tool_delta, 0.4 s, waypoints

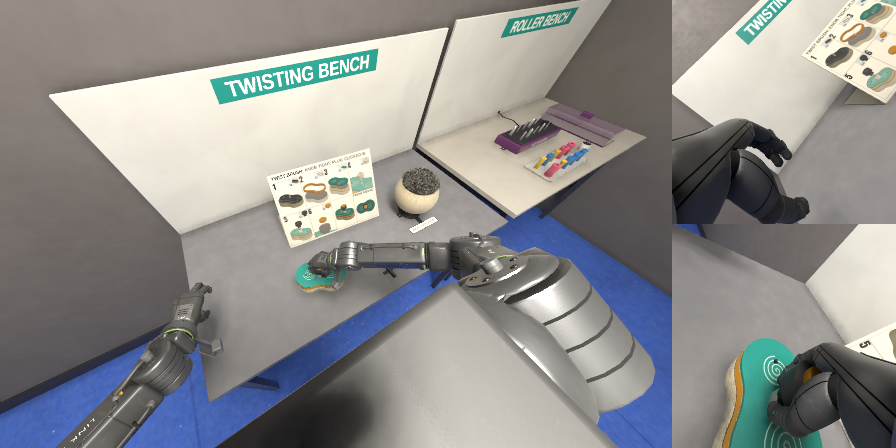R -52 718 340, 0 100 0, -90 0 44, 21, tips 14 30 102, 18 65 105, 3 63 104, -10 65 102, -23 70 92. L -344 598 203, -17 90 40, 16 43 -89, 41, tips 12 -12 104, 20 -66 106, 5 -67 105, -8 -34 55, -18 -33 50. Base. Head -31 52. Camera 789, 0 79 61, 100 0 0

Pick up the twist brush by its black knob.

R537441456500500500486t499526488i500498501m500493499r500503500 L500500499500500500501i500500500m499500500r500500500l500500499 B500500500 E500500
